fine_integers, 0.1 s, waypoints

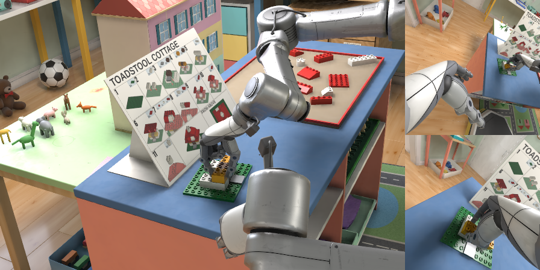R 651 -70 48, 0 0 -100, 91 -41 0, 14, tips 15 30 133, 16 71 135, 7 48 68, -11 47 60. L 602 299 177, -53 -63 -57, -83 25 50, 104, tips 9 10 133, 25 -112 135, 6 -113 135, -11 -113 131. Base. Camera 719 974 716, -3 -88 -48, -100 7 -7
65051,-7018,4783,-26395,-17006,-5,1373,1517,2958,13349,1650,7069,13493,667,4832,6788,-1078,4697,6034,60234,29856,17662,15043,-15796,1194,10370,876,994,13308,2490,-11245,13485,650,-11257,13531,-1136,-11314,13133,0,0,0

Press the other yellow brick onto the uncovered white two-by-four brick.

65054,-6967,4467,-26422,-17019,89,97,1615,3746,13149,1747,6355,13286,663,4814,6767,-1077,4705,6036,60297,29828,17615,15047,-15786,1180,10370,877,991,13309,2492,-11246,13485,650,-11256,13531,-1137,-11314,13133,-8,-4,4
